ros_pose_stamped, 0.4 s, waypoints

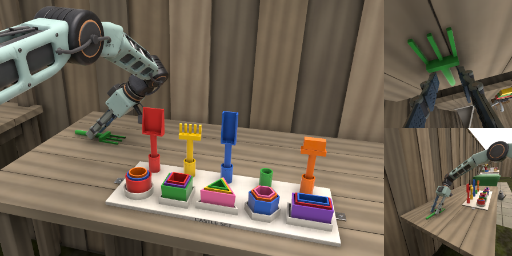R 719 137 789, 4 70 -71, -100 6 0, 40. Base. Camera -133 -392 1202, 89 24 -39, 26 -97 1
pose: {position: {x: 0.7188, y: 0.1373, z: 0.7890}, orientation: {x: -0.633, y: 0.674, z: 0.262, w: 0.276}}
gripper: {position: 0.0399}
base: {forward: 0.0000, left: 0.0000, turn_left: 0.000}

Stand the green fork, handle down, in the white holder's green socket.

pose: {position: {x: 0.7192, y: 0.1370, z: 0.7885}, orientation: {x: -0.633, y: 0.675, z: 0.261, w: 0.276}}
gripper: {position: 0.0000}
base: {forward: 0.0001, left: 0.0000, turn_left: 0.000}
